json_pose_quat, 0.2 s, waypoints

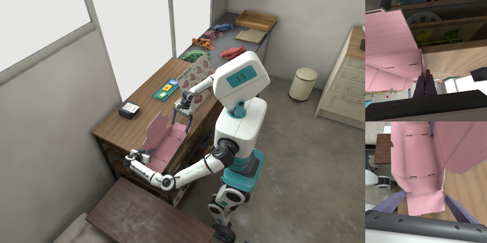R 483 -84 895, 11 39 -91, 96 -28 -1, 127. L 554 172 893, -1 -83 -56, 100 -2 0, 2. Base. Camera -132 949 2232, 34 -60 -73, -89 -45 -4
{"right": {"position": [0.483, -0.084, 0.895], "rotation": [0.126, -0.784, -0.585, -0.163], "gripper": 0.127}, "left": {"position": [0.554, 0.172, 0.893], "rotation": [0.329, 0.630, 0.618, -0.335], "gripper": 0.002}, "base": [0.000, 0.000, 0.000]}

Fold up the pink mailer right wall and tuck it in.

{"right": {"position": [0.501, -0.072, 0.896], "rotation": [0.131, -0.767, -0.606, -0.166]}, "left": {"position": [0.553, 0.171, 0.893], "rotation": [0.331, 0.633, 0.614, -0.337], "gripper": 0.000}}
